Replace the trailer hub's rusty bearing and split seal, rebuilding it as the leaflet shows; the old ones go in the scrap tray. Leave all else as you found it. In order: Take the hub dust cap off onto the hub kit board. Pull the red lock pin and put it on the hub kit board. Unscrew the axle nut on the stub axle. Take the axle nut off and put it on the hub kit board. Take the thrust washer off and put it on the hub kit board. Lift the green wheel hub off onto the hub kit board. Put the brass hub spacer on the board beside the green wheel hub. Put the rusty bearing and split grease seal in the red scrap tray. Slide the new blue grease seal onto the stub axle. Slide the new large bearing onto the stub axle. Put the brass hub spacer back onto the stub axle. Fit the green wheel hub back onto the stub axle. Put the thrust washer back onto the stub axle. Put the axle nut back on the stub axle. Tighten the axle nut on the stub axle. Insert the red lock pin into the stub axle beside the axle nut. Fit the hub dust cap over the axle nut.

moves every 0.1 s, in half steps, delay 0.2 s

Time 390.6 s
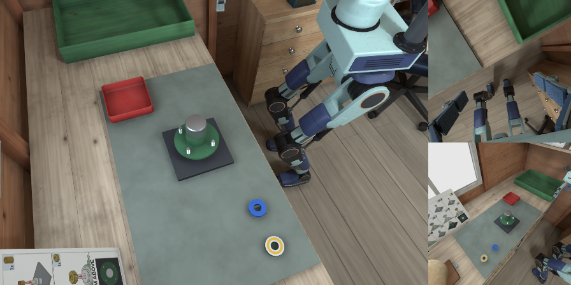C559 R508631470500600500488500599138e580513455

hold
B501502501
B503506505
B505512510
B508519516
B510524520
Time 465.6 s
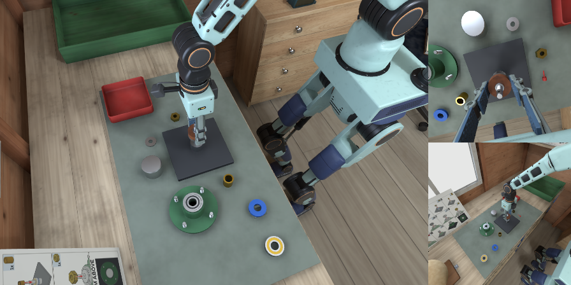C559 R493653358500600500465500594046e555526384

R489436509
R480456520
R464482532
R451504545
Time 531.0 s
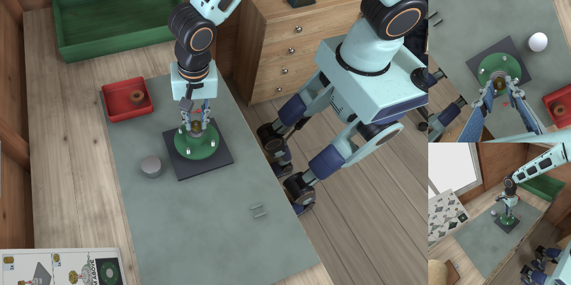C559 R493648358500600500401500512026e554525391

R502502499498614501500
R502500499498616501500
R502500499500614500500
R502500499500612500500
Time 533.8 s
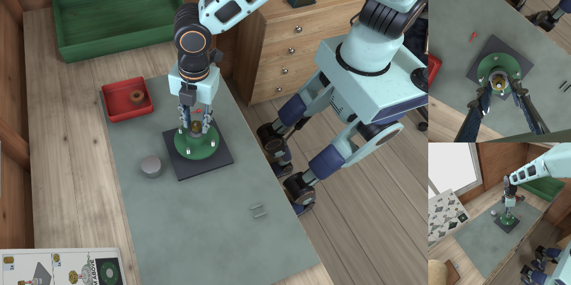C559 R493649358500600500599500488038e563526368

R500498500500386500500
R500498500500388500500
R500500500500384500500
R500502500500386500500
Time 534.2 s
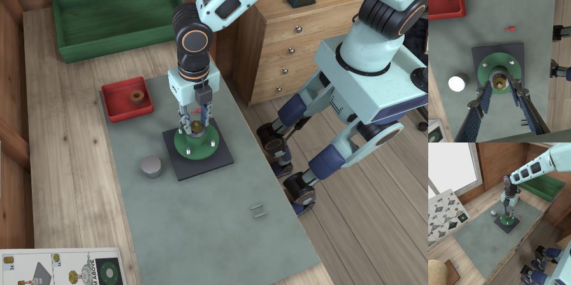C559 R493649358500600500573500569038e561525375

R501500502500384500500
R501500502500384500500
R500500500500386500500
R500500500500386500500
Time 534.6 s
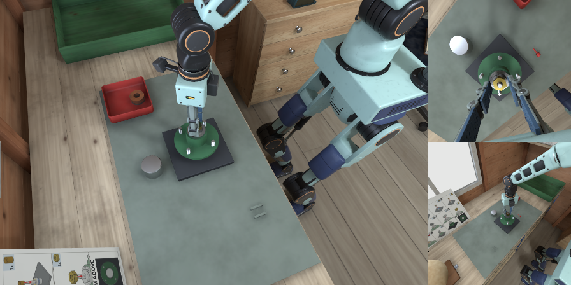C559 R493649358500600500494500600038e558524381

R500500500500384500500
R500500500500384500500
R500500500500384500500
R500500500500386500500
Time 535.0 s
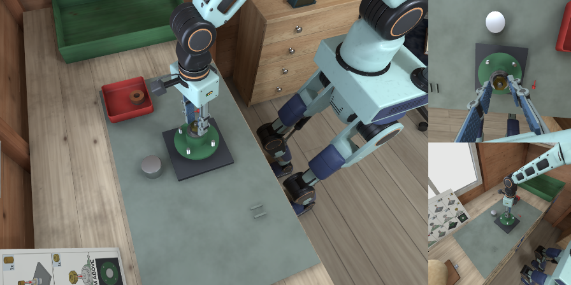C559 R493649358500600500426500568038e557524386

R500502500500388500500
R500502500500384500500
R500500500500386500500
R500500500500384500500
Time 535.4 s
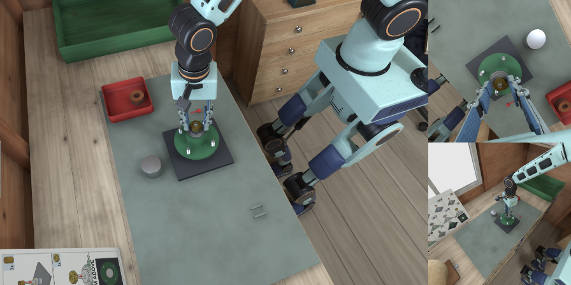C559 R493649358500600500401500488038e554525393

R500500500500386500500
R501500502500384500500
R501500502500392500500
R500502500500434500500
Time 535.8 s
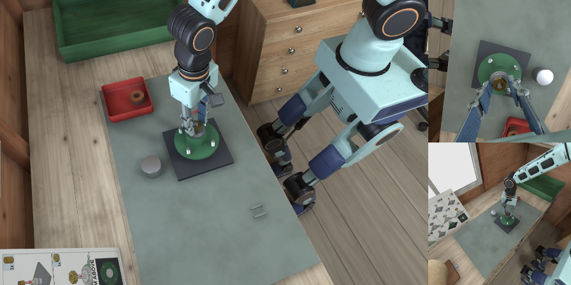C559 R493648358500600500455500411038e550527401

R499500498500476500500
R500500500
hold
hold
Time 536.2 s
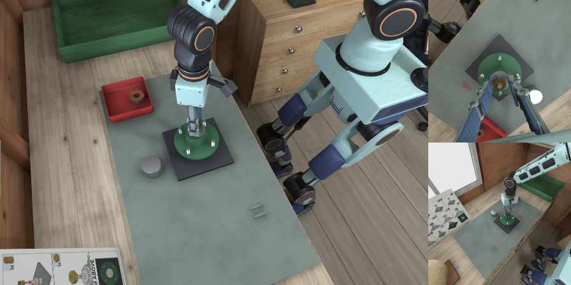C559 R493649358500600500484500401038e549528404

hold
R500500500500500500480
hold
hold
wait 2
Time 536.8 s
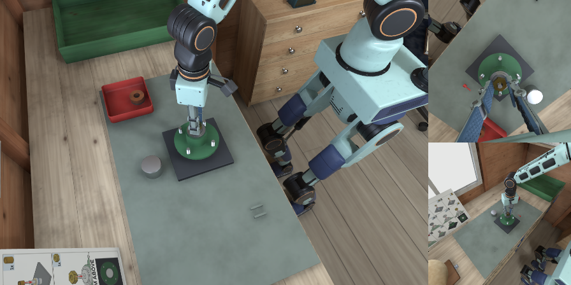C559 R493649358500600500484500401027e549528404

hold
R500500500500528500500
R500500500500574500500
R500500500500604500500
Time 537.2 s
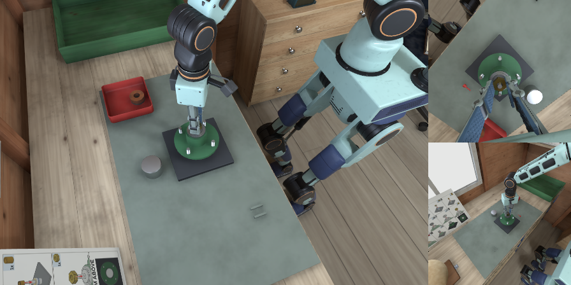C559 R493649358500600500481500402026e549528403

R500500500500612500500
R500500500500614500500
R500500500500616500500
R500500500500616500500
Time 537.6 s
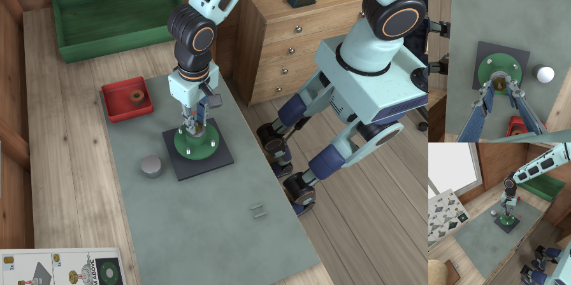C559 R493649358500600500418500442026e552526396

R501500502500616500500
R501500502500614500500
R501500502500614500500
R501500502500616500500
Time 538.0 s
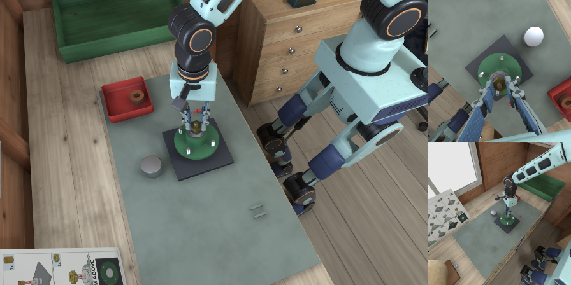C559 R493649358500600500401500516026e554525391

R503500500500614500500
R503500500500616500500
R503500500500614500500
R502500499500616500500
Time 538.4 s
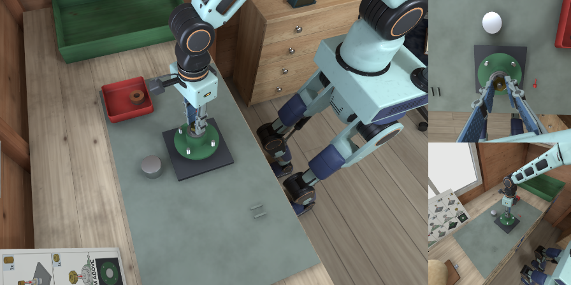C559 R493649358500600500448500586026e557524385

R502500499500614500500
R502498499500612500500
R502498499500612500500
R502498499498614501500
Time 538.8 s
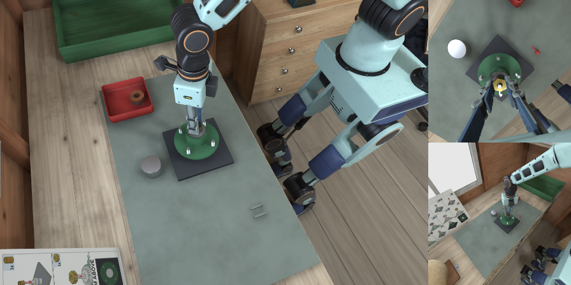C559 R493649358500600500543500590026e560525376

R500498497498614501500
R500498497500616500500
R500498497500614500500
R500498497498616501500
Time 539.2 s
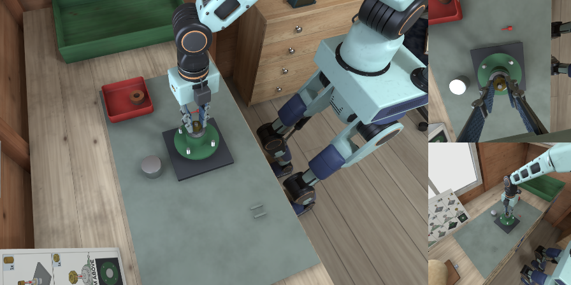C559 R493649358500600500597500526026e562526370

R500498497498616501500
R499498496500588500512
R499498496500542500500
hold
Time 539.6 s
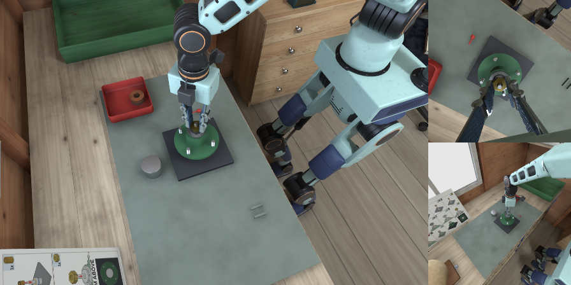C559 R493649358500600500583500444026e565528363

hold
R499498496498498501500
hold
hold
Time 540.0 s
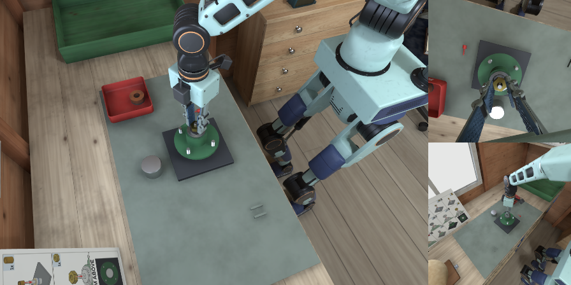C559 R493649358500600500576500436031e565528362

hold
R501500502500474500500
R501500502500428500500
R500500503500396500500
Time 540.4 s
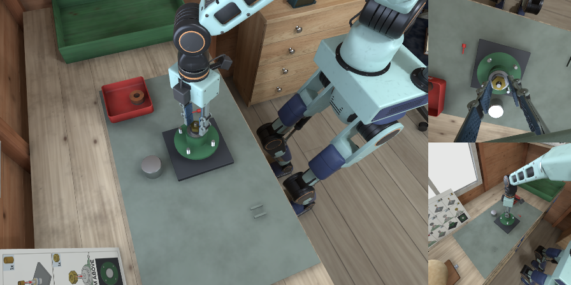C559 R493649358500600500578500438038e565528363

R498500501500388500500
R500500500501386502500
R500500500501384502500
R500500500500384500500
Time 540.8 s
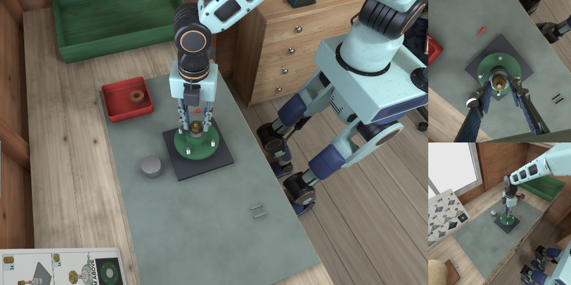C559 R493649358500600500600500499038e563526369

R498500501500386500500
R500500500500386500500
R500500500500386500500
R500500500500388500500
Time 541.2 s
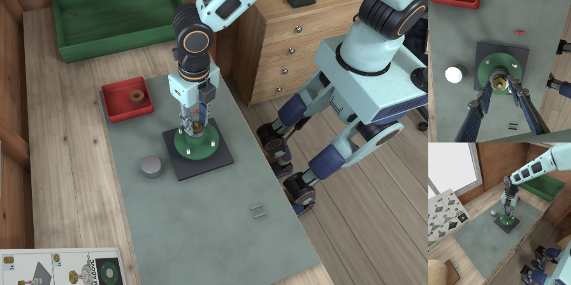C559 R493649358500600500556500583038e560524377

R500500500500386500500
R500500500500384500500
R500500500500386500500
R500500500500386500500
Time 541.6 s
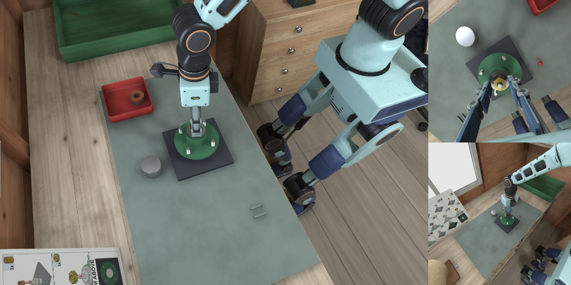C559 R493649358500600500483500599038e558524382

R500500500500384500500
R500500500500384500500
R500500500500386500500
R501500502501384502500
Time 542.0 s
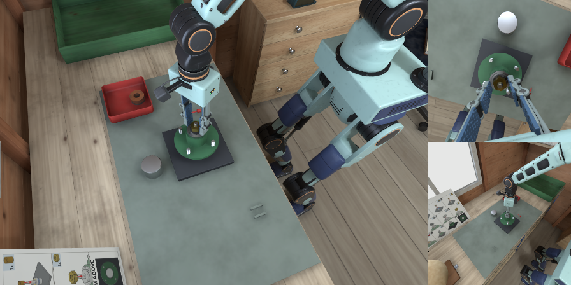C559 R493649358500600500409500541038e554525390

R501502502501384502500
R500502500500388500500
R500500500502388499500
R500500500500386500500
